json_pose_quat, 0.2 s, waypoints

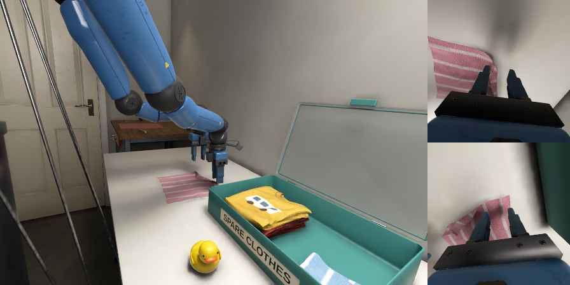R 547 58 841, 7 0 -100, -21 -98 -1, 41. L 553 255 869, 0 0 -100, 100 0 0, 40. Base. Camera 120 -599 1169, 50 83 -22, 86 -50 6
{"right": {"position": [0.547, 0.058, 0.841], "rotation": [0.002, -0.994, 0.106, -0.034], "gripper": 0.041}, "left": {"position": [0.553, 0.255, 0.869], "rotation": [0.000, -0.709, -0.706, -0.001], "gripper": 0.040}, "base": [0.000, 0.000, 0.000]}

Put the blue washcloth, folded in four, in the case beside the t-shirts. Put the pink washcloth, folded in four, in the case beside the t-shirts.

{"right": {"position": [0.545, 0.058, 0.848], "rotation": [0.005, -0.986, 0.165, -0.032]}, "left": {"position": [0.546, 0.255, 0.870], "rotation": [0.000, -0.714, -0.700, -0.001]}}
